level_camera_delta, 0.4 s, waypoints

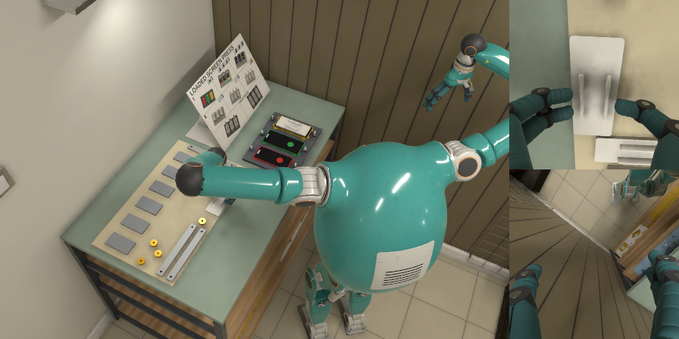R 666 1109 1167, 0 100 0, -97 0 -23, 126, tips 0 -75 146, 12 74 147, -12 74 147. L -121 1437 993, 2 100 0, -88 2 48, 45, tips 0 32 130, 12 -30 130, -12 -30 131. Base. Camera 2262, 0 79 62, 100 0 0

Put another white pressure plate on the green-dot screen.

R500500500500500500500 L499512500500499499501t500500500i500499500m500500500 B500500500
